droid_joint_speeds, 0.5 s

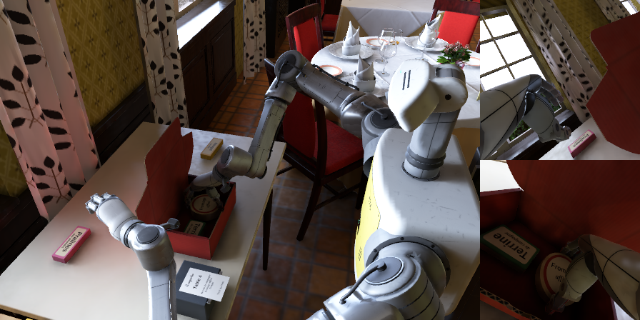R joints 79 67 -117 121 19 -51 111, 601 -263 35, 0 0 -100, 100 -4 0, 95, tips 9 -8 133, 26 102 136, 7 105 135, -11 101 131. L joints 55 42 -65 99 -15 -37 91, 757 14 223, 60 -38 -70, -66 27 -70, 55, tips 13 -15 134, 25 -87 136, 7 -86 136, -11 -87 131. Torso joints 712. Camera 241 650 953, 20 -78 -60, -97 -24 -1

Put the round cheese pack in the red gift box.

[-0.05, -0.04, 0.00, -0.05, -0.06, 0.01, 0.04, 0.37, 0.000, -0.069, 0.000, 0.003, 0.040, 0.002, 0.000, 0.026, 0.002, 0.001, 0.009, -0.001, -0.02, -0.01, 0.01, -0.02, -0.03, 0.02, 0.01, 0.47, 0.000, 0.000, 0.000, 0.000, 0.000, 0.000, 0.000, 0.000, 0.000, 0.000, 0.000, 0.000, 0.012]
